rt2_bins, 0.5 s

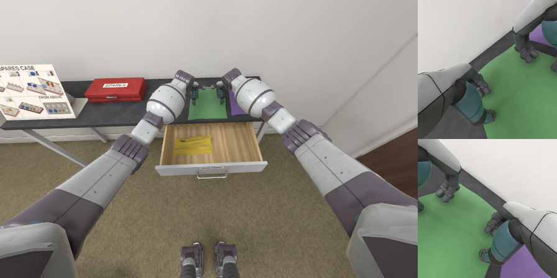R 930 -110 821, 0 0 -100, 99 11 0, 44, tips 21 26 153, 30 90 154, 6 91 154. L 929 66 821, 1 0 -100, -99 11 -1, 44, tips 21 -26 153, 30 -90 155, 6 -90 154. Base. Head -2 56. Camera 160 -3 1477, 56 -2 -83, -4 -100 0

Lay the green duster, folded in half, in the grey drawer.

0 128 128 123 128 128 128 160 128 129 128 128 128 128 128 128 128 128 128 125 128 128 128 161 128 128 128 128 128 128 128 128 128 128 128 128 128 128
